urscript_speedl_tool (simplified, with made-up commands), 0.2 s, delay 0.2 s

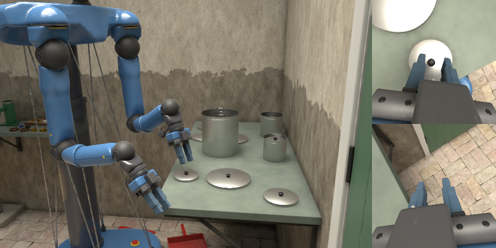R -93 548 920, 57 74 -36, -53 0 -85, 30. L -14 505 1217, 27 91 -30, -73 0 -68, 30. Base. Camera 584, -1 28 96, 100 3 0

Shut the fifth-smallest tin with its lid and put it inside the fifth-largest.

right: speedl(in_tool([0.000, 0.000, 0.000, 0.00, 0.00, 0.00]), a=5)
right: rq_move(175)
left: speedl(in_tool([-0.030, -0.002, 0.076, 0.00, 0.00, 0.00]), a=5)
left: rq_move(173)
set_base([0.000, 0.000, 0.00])
